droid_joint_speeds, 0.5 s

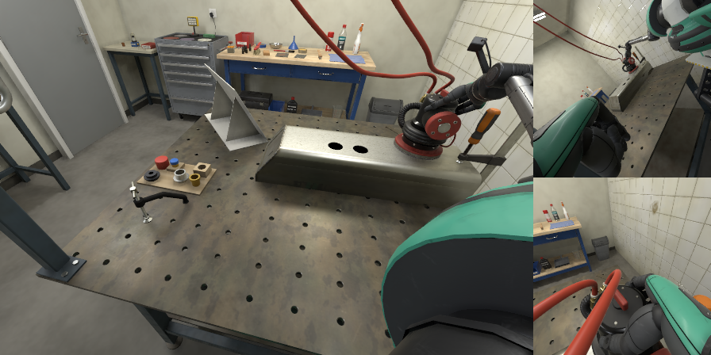R joints 3 75 33 52 55 -53 55, 384 -861 291, 64 1 -77, 3 -100 1, 77, tips 23 5 124, 21 97 124, 2 97 125, -13 93 122, -27 88 110. L joints 114 97 -101 105 -31 82 105, 346 319 337, 6 -42 -91, -9 90 -42, 0, tips 21 -44 80, 17 -47 124, 6 -44 75, -10 -40 66, -22 -38 60. Torso joints 346. Base. Head -32 38. Camera 89 -45 564, 65 -42 -64, -53 -85 2

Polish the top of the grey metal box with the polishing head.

[0.01, 0.00, 0.02, -0.05, 0.02, 0.00, -0.06, 0.35, 0.000, 0.000, 0.000, 0.000, 0.000, 0.000, 0.000, 0.000, 0.000, 0.000, 0.000, 0.000, 0.000, 0.000, 0.000, 0.00, 0.00, 0.00, 0.00, 0.00, 0.00, 0.00, 1.00, 0.000, 0.000, 0.000, 0.000, 0.000, 0.000, 0.000, 0.000, 0.000, 0.000, 0.000, 0.000, 0.000, 0.000, 0.000, 0.000, 0.000, 0.000, 0.000, 0.00, 0.00]
